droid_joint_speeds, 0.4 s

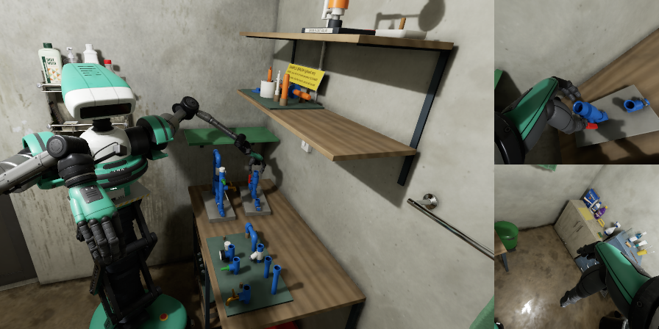R joints 92 48 -61 97 -113 94 -138, 535 -205 501, 0 0 -100, 100 0 0, 96, tips 15 -12 123, 21 106 124, 4 106 125, -13 107 122, -28 104 102. L joints 62 126 -99 92 77 -26 45, 143 768 218, -1 2 -100, -48 -87 -1, 48, tips 15 -15 125, 24 -78 126, 6 -78 125, -10 -40 65, -22 -40 58. Torso joints 386. Base. Camera 1085 -368 939, -61 68 -42, 72 69 7

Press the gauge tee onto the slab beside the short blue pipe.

[0.00, -0.01, 0.00, -0.01, 0.00, 0.00, 0.00, 0.00, 0.000, 0.000, 0.000, 0.000, 0.000, 0.000, 0.000, 0.000, 0.000, 0.000, 0.000, 0.000, 0.000, 0.000, 0.000, 0.00, 0.09, 0.16, 0.56, -0.69, -0.36, 0.86, 0.50, 0.000, 0.000, 0.000, 0.000, 0.000, 0.000, 0.000, 0.000, 0.000, 0.000, 0.000, 0.000, 0.001, 0.003, 0.004, 0.000, 0.000, 0.000, 0.000]
